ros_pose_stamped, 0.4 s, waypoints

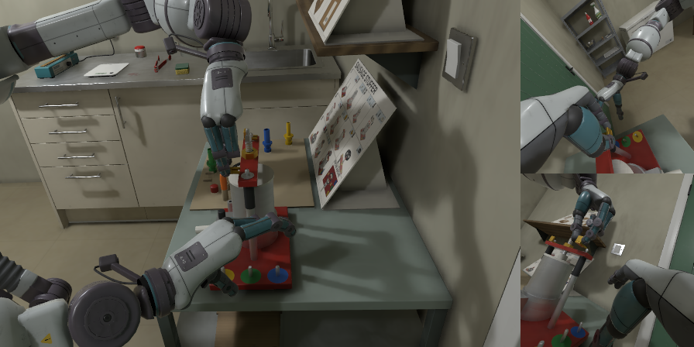R 823 -255 974, 54 51 -67, 63 28 72, 119, tips 21 -14 152, 30 130 154, 6 130 154. L 773 -144 1099, 2 0 -100, -12 99 0, 3, tips 21 -41 153, 24 -74 155, 9 -56 79. Base. Camera 875 -734 1419, -6 86 -51, 100 4 -6
right_pose: {position: {x: 0.8228, y: -0.2552, z: 0.9745}, orientation: {x: 0.454, y: 0.793, z: 0.389, w: 0.115}}
right_gripper: {position: 0.1190}
right_thumb: {thumb_x: 0.0213, thumb_y: -0.0137, thumb_z: 0.1519}
right_index: {index_x: 0.0299, index_y: 0.1297, index_z: 0.1536}
right_middle: {middle_x: 0.0058, middle_y: 0.1303, middle_z: 0.1545}
left_pose: {position: {x: 0.7728, y: -0.1442, z: 1.0988}, orientation: {x: -0.061, y: 0.998, z: 0.000, w: 0.011}}
left_gripper: {position: 0.0031}
left_thumb: {thumb_x: 0.0214, thumb_y: -0.0413, thumb_z: 0.1526}
left_index: {index_x: 0.0238, index_y: -0.0740, index_z: 0.1550}
left_middle: {middle_x: 0.0089, middle_y: -0.0556, middle_z: 0.0788}
base: {forward: 0.0000, left: 0.0000, turn_left: 0.000}

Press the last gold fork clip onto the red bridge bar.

right_pose: {position: {x: 0.8227, y: -0.2549, z: 0.9738}, orientation: {x: 0.454, y: 0.793, z: 0.389, w: 0.115}}
right_thumb: {thumb_x: 0.0212, thumb_y: -0.0135, thumb_z: 0.1519}
right_index: {index_x: 0.0300, index_y: 0.1295, index_z: 0.1536}
right_middle: {middle_x: 0.0057, middle_y: 0.1302, middle_z: 0.1545}
left_pose: {position: {x: 0.7728, y: -0.1436, z: 1.0973}, orientation: {x: -0.062, y: 0.998, z: -0.001, w: 0.012}}
left_gripper: {position: 0.0000}
left_thumb: {thumb_x: 0.0231, thumb_y: -0.0545, thumb_z: 0.1485}
left_index: {index_x: 0.0260, index_y: -0.0603, index_z: 0.1507}
left_middle: {middle_x: 0.0089, middle_y: -0.0548, middle_z: 0.0793}
base: {forward: 0.0001, left: 0.0000, turn_left: 0.000}
